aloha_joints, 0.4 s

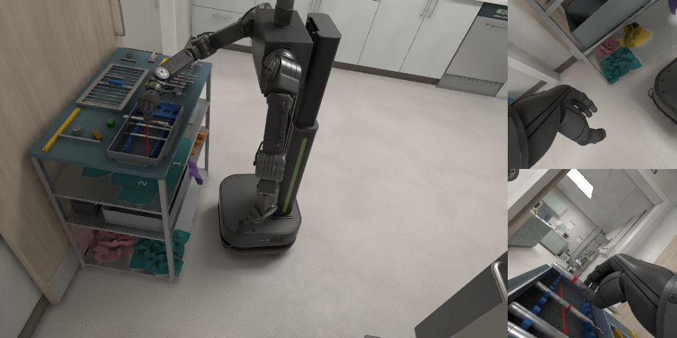R joints 52 20 -70 81 117 -23 -65, 533 122 932, 16 64 -75, 19 73 66, 7, tips 13 28 105, 20 47 105, 5 48 105, -9 34 51, -18 33 47. L joints 21 56 -119 77 -48 -35 149, 141 381 534, -26 0 -97, -97 0 26, 30, tips 13 -18 105, 18 -61 105, 3 -60 105, -10 -61 102, -23 -62 92. Torso joints 740. Base. Camera 372 1216 1807, -17 -68 -72, -99 13 11
[0.364, 0.978, -2.074, 1.343, -0.832, -0.606, 2.607, 0.37, 0.013, -0.018, 0.105, 0.018, -0.061, 0.105, 0.003, -0.060, 0.105, -0.010, -0.061, 0.102, -0.023, -0.062, 0.092, 0.912, 0.350, -1.228, 1.412, 2.047, -0.403, -1.127, 0.09, 0.013, 0.028, 0.105, 0.020, 0.047, 0.105, 0.005, 0.048, 0.105, -0.009, 0.034, 0.051, -0.018, 0.033, 0.047, 0.740, 0.000, 0.000, 0.000]

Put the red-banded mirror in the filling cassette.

[0.362, 0.976, -2.074, 1.342, -0.831, -0.608, 2.607, 0.37, 0.013, -0.018, 0.104, 0.018, -0.060, 0.105, 0.003, -0.060, 0.105, -0.010, -0.061, 0.102, -0.023, -0.062, 0.092, 1.059, -0.070, -1.324, 0.906, 2.047, -0.407, -1.124, 0.00, 0.013, 0.033, 0.104, 0.020, 0.045, 0.105, 0.005, 0.046, 0.104, -0.009, 0.035, 0.051, -0.018, 0.033, 0.046, 0.741, 0.000, 0.000, 0.000]
